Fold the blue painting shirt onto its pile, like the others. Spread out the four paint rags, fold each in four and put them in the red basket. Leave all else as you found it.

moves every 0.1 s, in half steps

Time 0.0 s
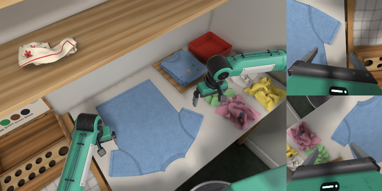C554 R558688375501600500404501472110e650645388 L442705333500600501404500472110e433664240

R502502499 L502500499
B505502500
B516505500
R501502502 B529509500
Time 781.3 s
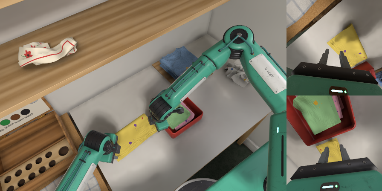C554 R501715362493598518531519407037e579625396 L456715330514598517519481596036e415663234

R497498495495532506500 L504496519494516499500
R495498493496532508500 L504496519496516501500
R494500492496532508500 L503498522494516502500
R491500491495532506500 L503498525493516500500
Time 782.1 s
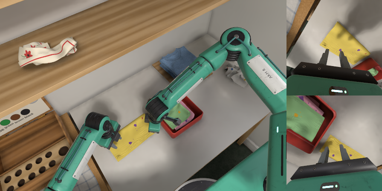C554 R497714359492598515482514403037e576626395 L456713341517599503541490591036e415663251

R487500489495534506500 L500498534494516499500
R486500488496532508503 L499498537493516500503
R484500484496532508500 L499500540494516502500
R482500485495532506500 L498500543494514502500
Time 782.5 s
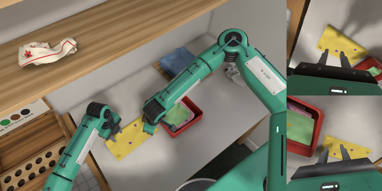C554 R494714356490599514462509408040e573626394 L455713348517598497550494586039e417664262

R482500485495532506500 L497498544494516499500
R482500485495532506500 L497498544494516499500
R483500483495532506500 L497500544496514501500
R484500484496528505500e482498488 L499500540494512502500
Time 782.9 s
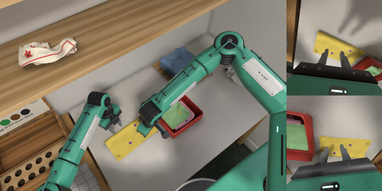C554 R489714353489599513440504420040e570628392 L454712357517598491560497580039e420664274

R486502488498522504500 L500500534496510501500
R490502490498516504500 L500500524498508501500
R497500495 L501500512
L502500503
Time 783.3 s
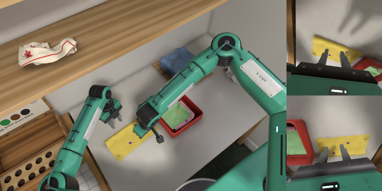C554 R486714351488599512429500430040e567628391 L454712364516598487565500576039e423663281

L502500499500500500500
hold
R502502499 L504502499
R495508493500502500500 L510506500500502500500
R489514488499504498500 L516512501501506502500
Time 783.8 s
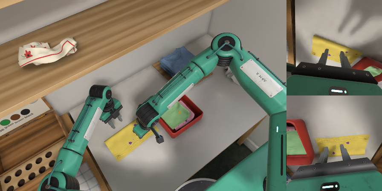C554 R486714351488599512428500430040e567628390 L454713364516598487566500575039e423664281

R483522483496506498500 L524520503501510502500
R479528481496508498500 L530528504501512502500
R477532482495508496500 L531534505501516502500e510508517
R480538482495508496500 L528538505502516503500
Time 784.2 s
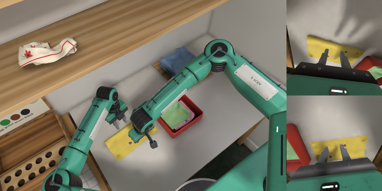C554 R481719347492599510425500434040e561633387 L459718365513598486572500569039e424666283

R485540486495510496500 L521540502502516503500
R492542489495510496500 L516540501501516502500
R497540495 L507540500501512502500
R502538499500502500500e492520496 L504538499
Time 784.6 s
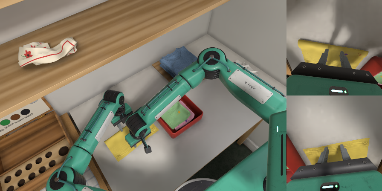C554 R479727345495600507421500439040e557640385 L462725366511598486579500562039e426669285

R503530500500502500500e496514498 L502532499
R503522498e495508496 L502522499
R502514499 L502512499
hold
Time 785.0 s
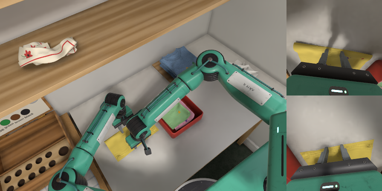C554 R478732345495600507420500439040e556642385 L462731366510599487579500561039e426671285

hold
R502508499500500500495 L502508499500500500496
hold
hold
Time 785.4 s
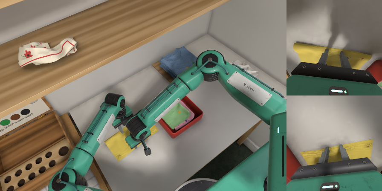C554 R478732345495600508420501440035e555641384 L462731366510599487579500561039e426671285

hold
hold
hold
R503508500497498500495 L502508499498500501495
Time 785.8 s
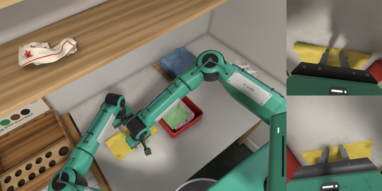C554 R478732345495600508420500440035e555641384 L462731366510599487579500561036e426671285

hold
R503508500500500500500 L502508499498500501497
hold
R502508499500500500494 L500508497499500498497
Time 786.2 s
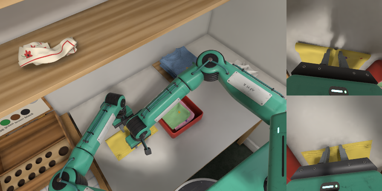C554 R478732345495600507421500439031e556642385 L462731366510599487580500561028e426671285

hold
R502508499500500500494 L500508497498500501495
hold
R503508500500500500494 L502508499500500500494
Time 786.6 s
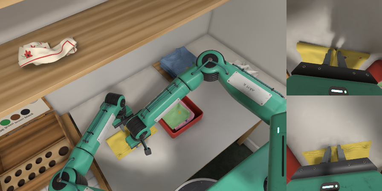C554 R478732345495600508421500439021e555642384 L462731366510599487580500560021e426671285

hold
R503508500500500500492 L500508497498500501492
R503508500498500501492 L502508499498500501492
R503508500498500501494
